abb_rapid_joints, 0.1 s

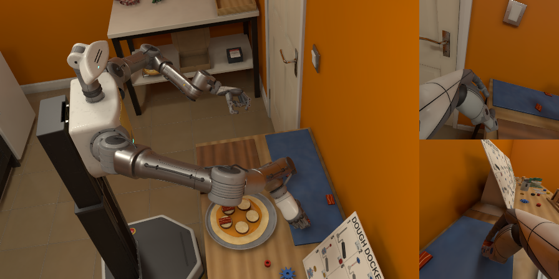R joints 78 56 -103 84 -132 77 -13, 690 -411 27, 50 -7 -86, -9 -100 3, 5, tips 16 35 134, 17 66 135, 7 47 78, -11 43 69. L joints 34 64 -59 123 14 -36 120, 612 147 133, 16 -75 -64, -98 -21 0, 17, tips 16 -27 123, 18 -74 124, 7 -47 80, -11 -43 71. Torso joints 776. Base. Camera 295 -1196 1330, 8 71 -70, 97 -22 -12
T_ROB_R: MoveAbsJ [77.8,56.2,-103.1,84.4,-132.2,76.7,-13.0], vmax, fine, tool0;
T_ROB_R: g_MoveTo 5.1;
T_ROB_R: Set_thumb [16.1,35.2,133.6];
T_ROB_R: Set_index [16.8,65.8,134.9];
T_ROB_R: Set_middle [7.0,47.1,78.4];
T_ROB_R: Set_ring [-10.9,43.5,69.0];
T_ROB_L: MoveAbsJ [34.2,63.6,-58.5,123.2,13.9,-36.4,120.3], vmax, fine, tool0;
T_ROB_L: g_MoveTo 17.2;
T_ROB_L: Set_thumb [15.8,-27.2,122.7];
T_ROB_L: Set_index [17.7,-73.8,123.8];
T_ROB_L: Set_middle [7.0,-47.3,79.9];
T_ROB_L: Set_ring [-10.8,-43.3,71.2];
Set_torso [775.6];
Set_base [0.0,0.0,0.0];

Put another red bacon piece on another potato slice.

T_ROB_R: MoveAbsJ [77.9,57.0,-103.6,90.0,-132.0,81.1,-8.1], vmax, fine, tool0;
T_ROB_R: g_MoveTo 5.4;
T_ROB_R: Set_thumb [15.9,35.0,133.7];
T_ROB_R: Set_index [16.6,66.1,135.1];
T_ROB_R: Set_middle [6.7,47.0,78.5];
T_ROB_R: Set_ring [-10.9,43.5,68.9];
T_ROB_L: MoveAbsJ [34.3,63.7,-58.5,123.3,14.0,-36.5,120.4], vmax, fine, tool0;
T_ROB_L: g_MoveTo 17.0;
T_ROB_L: Set_thumb [15.6,-27.2,122.6];
T_ROB_L: Set_index [16.9,-73.8,123.8];
T_ROB_L: Set_middle [6.2,-47.3,79.6];
T_ROB_L: Set_ring [-10.9,-43.2,71.3];
Set_base [0.1,-0.1,0.0];
